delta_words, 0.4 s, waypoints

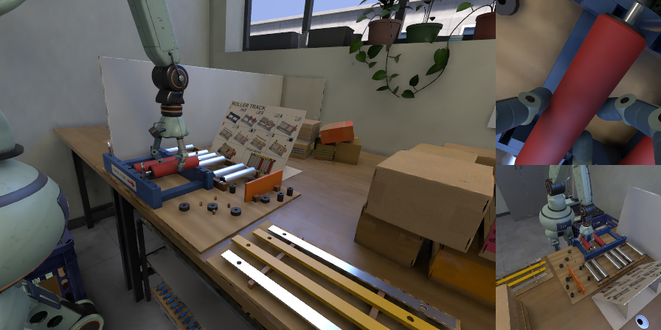R -214 254 671, -1 100 -1, -73 0 68, 37, tips 0 -33 147, 18 15 144, -18 15 144. Base. Camera 1108, 2 34 94, 100 -6 0

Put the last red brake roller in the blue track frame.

R down 6 near 1 tipnear 1 tipleft 1 close 15t500517495i494490496m506490496 B500500500
